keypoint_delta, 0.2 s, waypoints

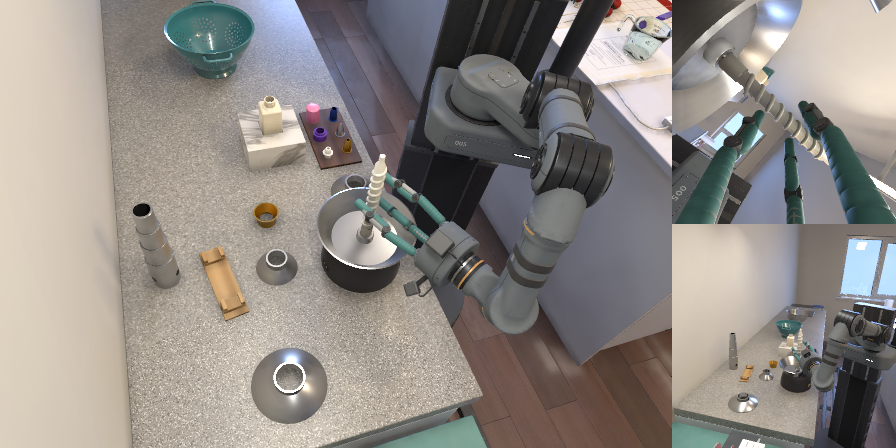R 129 696 588, -67 1 74, -74 0 -67, 62. Base. Camera 912, 6 80 60, 100 -8 0

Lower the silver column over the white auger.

R500499500503503503497502496 B500500500
